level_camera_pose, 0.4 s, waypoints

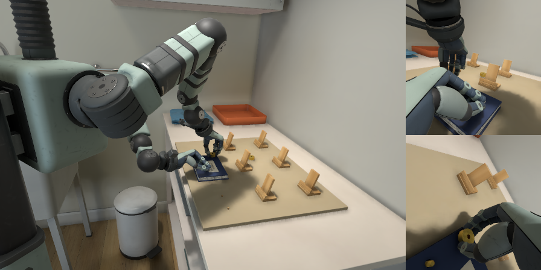R 54 426 851, 1 100 0, 82 -1 57, 17, tips 11 24 104, 20 53 105, 5 54 105, -8 34 53. L 33 415 723, 87 46 -15, -28 24 -93, 0, tips 11 -34 104, 18 -40 105, 3 -41 105, -10 -42 101. Base. Camera 472, 2 38 92, 100 -4 0
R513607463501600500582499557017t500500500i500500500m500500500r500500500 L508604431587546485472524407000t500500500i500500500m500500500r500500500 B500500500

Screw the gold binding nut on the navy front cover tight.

R514606463500600500594500535002t504523492i498487496m500489496r500500497 L508605431587547485471523407000t500497499i500498500m500501500r499499501
